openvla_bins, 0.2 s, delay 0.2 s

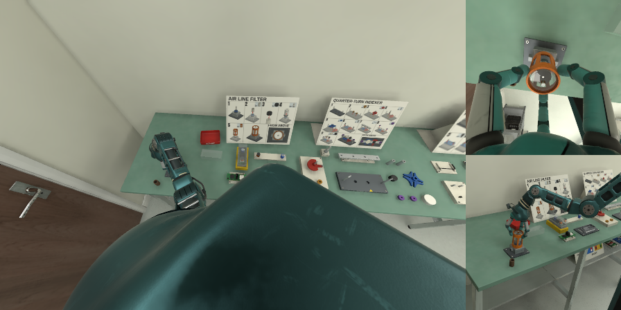R -343 36 840, 0 50 87, 91 36 -20, 55, tips 0 -36 153, 31 18 153, -31 18 153. Base. Camera 1718, 0 -50 -87

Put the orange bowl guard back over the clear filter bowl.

128 124 122 128 128 127 108 128 125 128 130 129 128 125 130 128 128 128 128
